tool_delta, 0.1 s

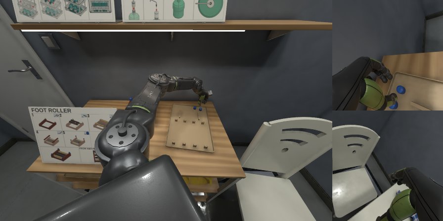R 470 220 -48, 0 100 0, 88 0 47, 96, tips 15 -12 123, 21 106 124, 4 106 125, -13 107 122, -28 104 102. L 271 525 661, 0 100 0, -80 0 -60, 31, tips 15 -24 124, 24 -70 125, 6 -70 126, -10 -40 66, -22 -40 59. Base. Head 62 42. Camera 601, 0 67 74, 100 0 0

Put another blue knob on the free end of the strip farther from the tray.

R500499500 L502498501500500500501t500500501i500500500m500500500r500500500l500500500 B500500500
